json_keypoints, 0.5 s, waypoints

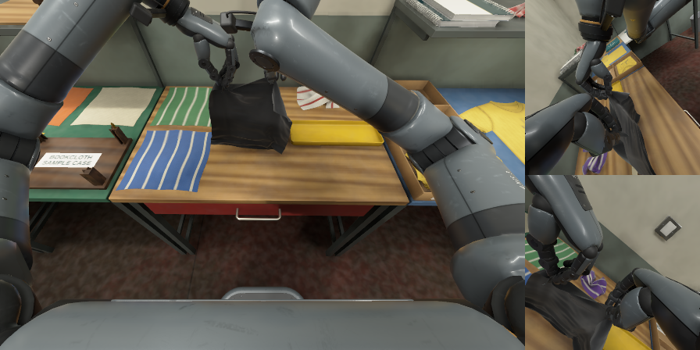R 579 -21 1053, 9 0 -100, 100 1 9, 0, tips 17 43 121, 24 56 124, 6 56 123, -13 52 121. L 574 96 1052, 1 0 -100, -24 97 0, 0, tips 17 -43 122, 24 -57 125, 6 -56 124, -13 -52 121. Base. Head 0 55. Camera 122 0 1305, 57 0 -82, 0 -100 0
{"right": {"points": [568.1, -21.3, 1172.6, 568.6, -20.9, 1052.2, 588.6, -20.7, 1053.9], "thumb": [17.1, 43.5, 121.4], "index": [24.3, 56.1, 123.9], "middle": [5.6, 56.0, 123.4], "ring": [-13.0, 52.4, 120.8]}, "left": {"points": [572.8, 96.2, 1171.6, 571.2, 105.8, 1051.5, 576.0, 86.4, 1051.6], "thumb": [17.3, -42.9, 121.6], "index": [24.4, -56.7, 124.8], "middle": [5.6, -55.5, 123.6], "ring": [-13.0, -51.5, 121.0]}, "base": [0.0, 0.0, 0.000], "head": [-0.001, 0.959]}

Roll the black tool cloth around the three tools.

{"right": {"thumb": [18.3, 49.3, 119.3], "index": [24.4, 50.7, 122.0], "middle": [5.6, 54.7, 122.7], "ring": [-13.2, 52.3, 120.9]}, "left": {"points": [572.7, 96.3, 1171.3, 571.1, 106.0, 1051.3, 575.9, 86.4, 1051.3], "thumb": [19.2, -55.1, 116.7], "index": [23.3, -45.4, 120.5], "middle": [5.6, -51.9, 121.9], "ring": [-13.1, -51.4, 121.0]}}
